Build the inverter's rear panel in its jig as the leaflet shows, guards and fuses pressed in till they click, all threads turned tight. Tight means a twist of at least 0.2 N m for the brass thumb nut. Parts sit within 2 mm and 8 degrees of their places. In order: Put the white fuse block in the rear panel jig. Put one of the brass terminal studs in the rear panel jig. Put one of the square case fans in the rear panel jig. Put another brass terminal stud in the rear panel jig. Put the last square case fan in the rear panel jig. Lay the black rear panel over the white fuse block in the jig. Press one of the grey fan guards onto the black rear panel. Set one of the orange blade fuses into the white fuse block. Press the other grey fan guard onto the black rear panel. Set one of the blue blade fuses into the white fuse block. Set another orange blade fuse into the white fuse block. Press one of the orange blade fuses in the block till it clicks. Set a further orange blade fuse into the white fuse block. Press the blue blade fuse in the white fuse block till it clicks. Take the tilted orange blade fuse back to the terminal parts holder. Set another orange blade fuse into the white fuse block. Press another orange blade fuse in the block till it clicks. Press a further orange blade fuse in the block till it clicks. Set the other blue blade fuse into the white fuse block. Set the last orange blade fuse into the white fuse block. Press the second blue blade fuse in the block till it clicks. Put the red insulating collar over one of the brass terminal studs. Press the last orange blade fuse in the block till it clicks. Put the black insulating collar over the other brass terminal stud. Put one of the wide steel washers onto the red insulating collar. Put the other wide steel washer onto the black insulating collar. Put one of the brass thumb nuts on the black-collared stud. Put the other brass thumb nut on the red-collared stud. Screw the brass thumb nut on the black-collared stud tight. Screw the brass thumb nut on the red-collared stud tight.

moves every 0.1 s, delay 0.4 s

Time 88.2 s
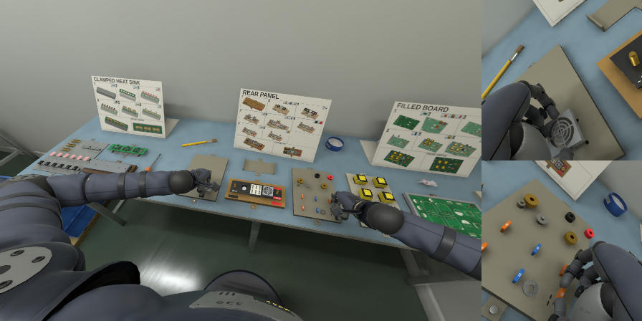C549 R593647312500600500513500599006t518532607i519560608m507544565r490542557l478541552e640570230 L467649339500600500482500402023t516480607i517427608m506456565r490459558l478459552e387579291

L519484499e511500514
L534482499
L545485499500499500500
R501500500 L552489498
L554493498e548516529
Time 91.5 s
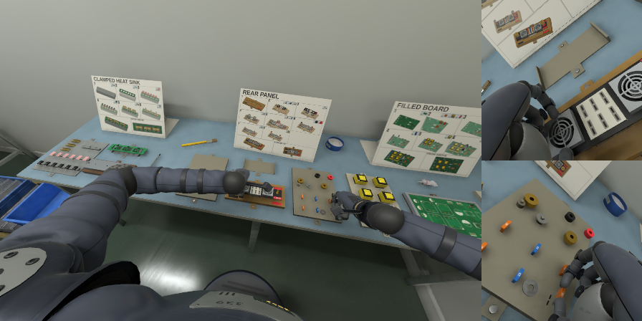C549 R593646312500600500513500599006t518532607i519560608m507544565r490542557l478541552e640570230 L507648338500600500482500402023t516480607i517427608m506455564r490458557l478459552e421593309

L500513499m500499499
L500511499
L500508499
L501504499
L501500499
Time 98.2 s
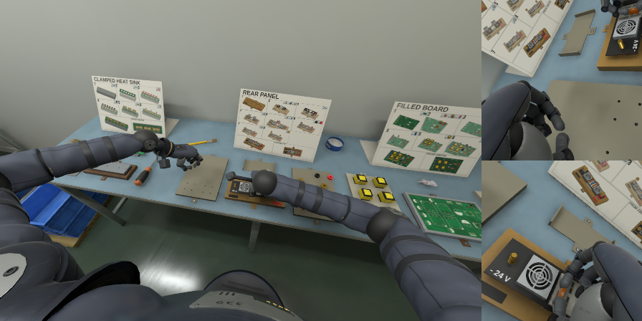C549 R516646334488599493515508598005t519532606i519560608m507545564r490543556l478542551e593599281 L453633353500600500418500443000t518463607i519444608m506457574r490460566l478461560e380562286

R501501500
hold
hold
R501501500
hold
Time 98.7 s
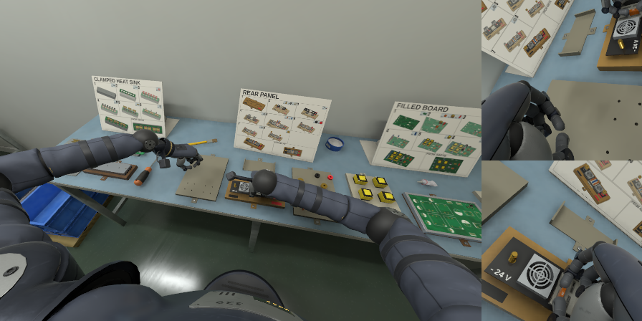C549 R516646334488599493515509598005t519532606i519560608m507545563r490543556l478542551e593599281 L453633353500600500418500443000t518463607i519444608m506457574r490460566l478461560e380562286

Rt499506497i501492496
Rt499502499i500497499
Rt500499500i500501500
Rt500497501i500502500
Rt500496500i500504500
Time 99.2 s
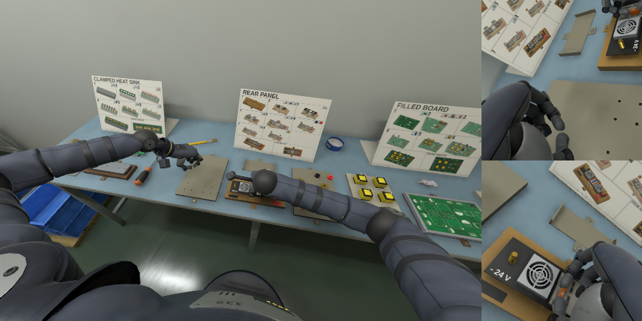C549 R516646333488599492515509598006t519532606i518560609m507545563r490543556l478542551e593599281 L453633353500600500418500443000t518463607i519444608m506457574r490460566l478461560e380562286

Rt500495501i500505500
Rt499497500i499505500m500499505r500498503l501498502
Rm500500506r500499503l500499503
R500498500i499501499m500500506r500498507l501498506
R501492499m500500505
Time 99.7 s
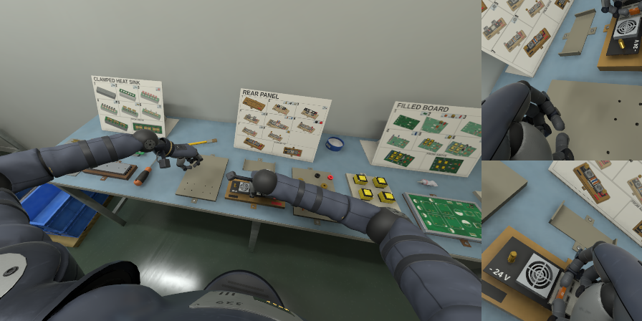C549 R516646333488599492515509598012t519528607i518564609m507545563r490543556l478542551e593599281 L453633353500600500418500443000t518463607i519444608m506457574r490460566l478461560e379562286

R506485498m500499504r500500503l500500503e507492503
R518487495501499499500m500499503r500500502l500500502e518490497
R532493491501499498500m500499502r500500502e529492488
R542498487501499498500e536493479
R547500485501500498500l501500501e540491474
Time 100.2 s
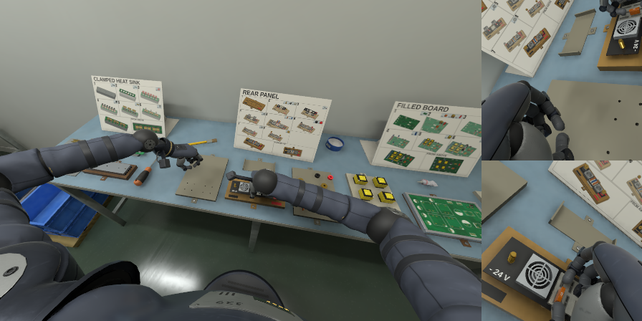C549 R516644333488599492515509598014t518527607i517567608m507544571r490541563l479539557e594598281 L453633353500600500418500443000t518463607i519444608m506457574r490460566l478461560e379562286

R549501485502500498500
R549502485502499497500
R549502485501499497500
R549503485501499497500
R549505485501499497500e532480463
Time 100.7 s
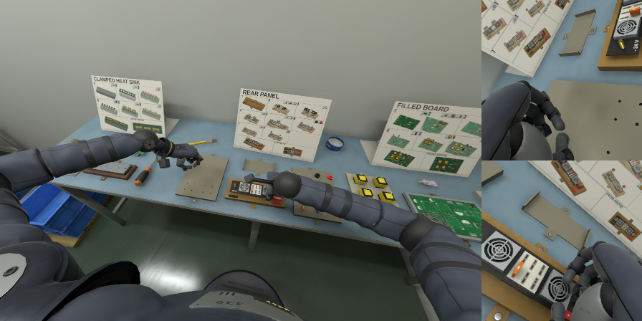C549 R539641327492600495514506599014t518526607i517567608m507543574r490541565l479539559e613593270 L453632353500600500418500443000t518463607i519444608m506457574r490460566l478461560e379562286

R548505485502499497500e528478463
R545506486
R540507487501500498500
R531508491501500498500
R521509494
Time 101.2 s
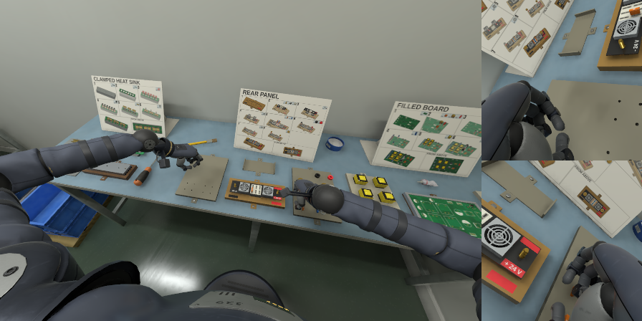C549 R562643320497600498513503599014t518526607i517567608m507543574r490541566l479539560e630584250 L453633353500600500418500443000t518463607i519444608m506457574r490460566l478461560e379562286

R511506497
hold
hold
hold
R500504500
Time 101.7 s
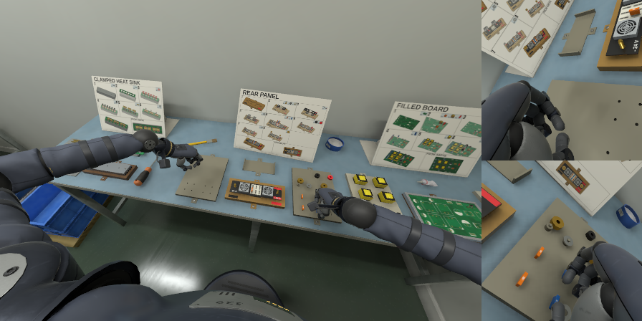C549 R580647315500600500512500599014t518526607i517567608m507543574r490541566l479539560e636579238 L453633353500600500418500443000t518463607i519444608m506457574r490460566l478461560e379562286

R500508500
R500510500
R500509500
R500508500
R500506500
hold
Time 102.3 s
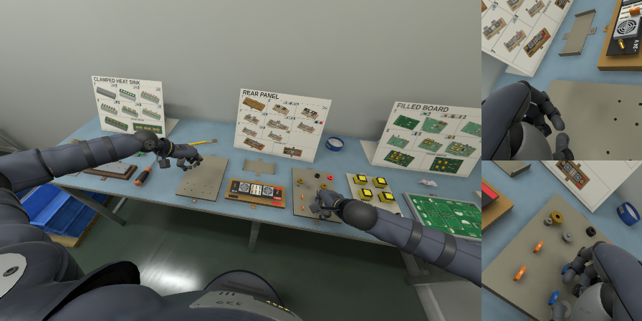C549 R580650315500600500513500599014t518526607i517567608m507543574r490541566l479539560e636580238 L453633353500600500418500443000t518463607i519444608m506457574r490460566l478461560e379562286

hold
Rt500505500i500496500
Ri501495500
hold
Rt500502500i501495500
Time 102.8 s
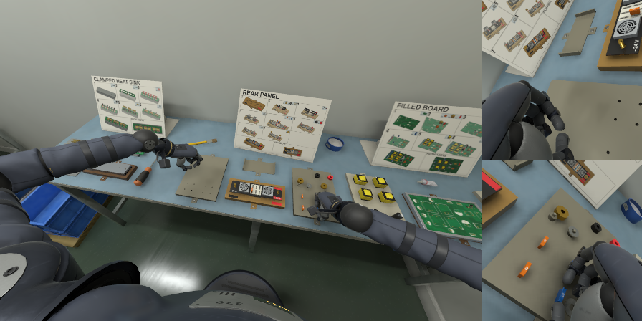C549 R580652315500600500513500599014t518526607i517567608m507543574r490541566l479539560e635581239 L453633353500600500418500443000t518463607i519444608m506457574r490460566l478461560e379562286

Rt500501500i500495500
Rt500497499i499500500
Rt500500499i500499499m500500499l500500499
Rt500503498i500498498m500500497r500500497l500500497
Ri501496498
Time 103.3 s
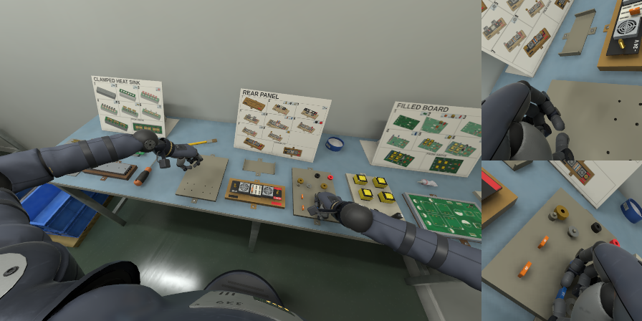C549 R580652315500600500513500599006t517531607i518561608m507543574r490541566l479539560e635581239 L453633353500600500418500443000t518463607i519444608m506457574r490460566l478461560e379562286

R500498500t501503499m500500497r500500497l501500497
R500496500i501496499m500500497r500500497l501501498
R500493500t500503499m500500497l501501498
R500490500m500500497r500500497l500500498
R500489500m500500497l500500498
